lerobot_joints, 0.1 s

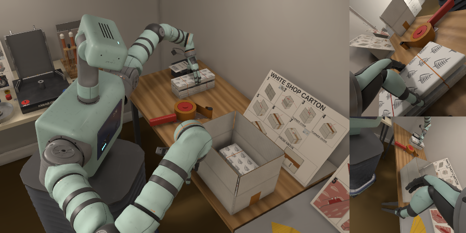R joints 89 62 -45 112 -103 105 129, 422 -117 293, 0 -21 -98, 0 98 -21, 53, tips 13 6 104, 18 72 105, 4 72 105. L joints 6 106 -63 52 -19 90 27, 241 703 76, -2 2 -100, -70 72 2, 81, tips 13 8 104, 18 -88 104, 3 -86 105. Torso joints 201. Base. Camera 541 -703 997, -21 74 -64, 96 27 0
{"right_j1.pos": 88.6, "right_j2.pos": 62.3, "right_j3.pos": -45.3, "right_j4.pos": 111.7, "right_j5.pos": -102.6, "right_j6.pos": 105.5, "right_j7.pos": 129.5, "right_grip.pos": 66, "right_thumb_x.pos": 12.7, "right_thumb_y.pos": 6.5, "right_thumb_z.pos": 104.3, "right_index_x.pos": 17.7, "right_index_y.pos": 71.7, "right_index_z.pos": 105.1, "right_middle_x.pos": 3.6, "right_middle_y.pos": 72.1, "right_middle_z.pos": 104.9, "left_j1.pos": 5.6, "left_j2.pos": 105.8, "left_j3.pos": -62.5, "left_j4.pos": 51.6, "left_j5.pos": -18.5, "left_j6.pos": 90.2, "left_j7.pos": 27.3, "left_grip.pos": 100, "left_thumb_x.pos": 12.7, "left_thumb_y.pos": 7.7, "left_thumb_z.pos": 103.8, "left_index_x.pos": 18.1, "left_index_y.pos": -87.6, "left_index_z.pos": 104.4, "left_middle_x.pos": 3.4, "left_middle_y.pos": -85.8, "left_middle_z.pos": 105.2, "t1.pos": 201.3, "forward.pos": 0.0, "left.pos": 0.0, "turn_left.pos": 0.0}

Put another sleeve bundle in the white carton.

{"right_j1.pos": 88.5, "right_j2.pos": 62.3, "right_j3.pos": -45.3, "right_j4.pos": 111.7, "right_j5.pos": -102.6, "right_j6.pos": 105.4, "right_j7.pos": 129.4, "right_grip.pos": 65, "right_thumb_x.pos": 12.8, "right_thumb_y.pos": 7.1, "right_thumb_z.pos": 104.5, "right_index_x.pos": 17.9, "right_index_y.pos": 72.2, "right_index_z.pos": 105.1, "right_middle_x.pos": 3.1, "right_middle_y.pos": 72.3, "right_middle_z.pos": 105.0, "left_j1.pos": 5.4, "left_j2.pos": 110.3, "left_j3.pos": -62.2, "left_j4.pos": 54.9, "left_j5.pos": -18.5, "left_j6.pos": 94.0, "left_j7.pos": 26.5, "left_grip.pos": 83, "left_thumb_x.pos": 13.6, "left_thumb_y.pos": -21.5, "left_thumb_z.pos": 105.8, "left_index_x.pos": 17.6, "left_index_y.pos": -69.9, "left_index_z.pos": 107.8, "left_middle_x.pos": 3.4, "left_middle_y.pos": -73.9, "left_middle_z.pos": 105.3, "t1.pos": 201.4, "forward.pos": -0.1, "left.pos": 0.2, "turn_left.pos": 0.0}
